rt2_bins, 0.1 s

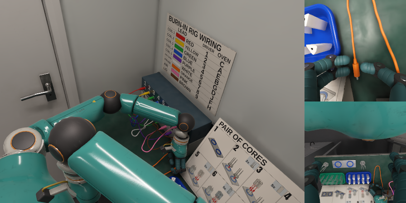R 198 -64 326, 1 0 -100, 0 100 0, 126, tips 0 -75 146, 12 74 147, -12 74 147. L 568 73 21, -19 -12 -98, 22 96 -16, 17, tips 0 17 129, 12 -17 131, -12 -16 131. Base. Camera 169 -317 840, 43 63 -64, 85 -52 6

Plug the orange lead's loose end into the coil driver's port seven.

0 128 128 128 128 128 128 0 128 128 128 128 128 128 128 128 128 128 129 125 129 128 127 220 128 128 128 128 128 128 128 128 128 128 128 128
